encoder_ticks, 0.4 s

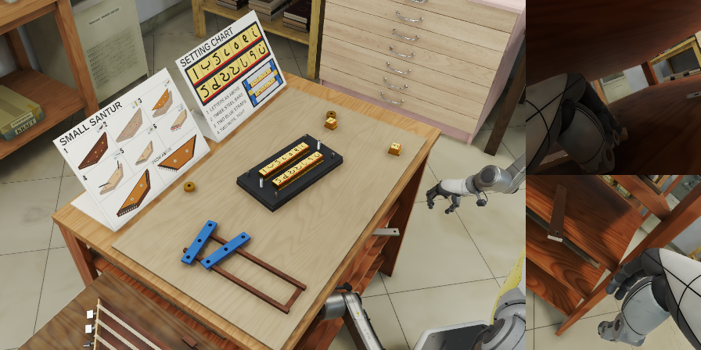R joints 32 103 -95 128 -34 -30 124, 393 -429 506, 9 1 -100, 99 8 9, 41, tips 14 23 134, 26 79 135, 7 80 135, -11 43 71. L joints 16 14 -33 89 4 -14 31, 689 26 475, 50 -51 -70, -71 22 -67, 0, tips 22 -48 87, 18 -56 136, 7 -47 81, -11 -43 72. Torso joints 397. Base. Camera 222 919 1843, 41 -59 -70, -82 -57 0
2411,3218,970,3507,1667,1702,3457,41,14,23,134,26,79,135,7,80,135,-11,43,71,2233,2205,1669,3058,2097,1894,2398,0,22,-48,87,18,-56,136,7,-47,81,-11,-43,72,397,0,0,2048

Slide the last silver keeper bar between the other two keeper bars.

2411,3218,970,3507,1667,1702,3457,41,14,23,134,26,79,135,7,79,135,-11,43,71,2213,2209,1640,3093,2089,1885,2391,0,22,-48,87,18,-56,135,7,-47,81,-11,-43,72,396,0,0,2048
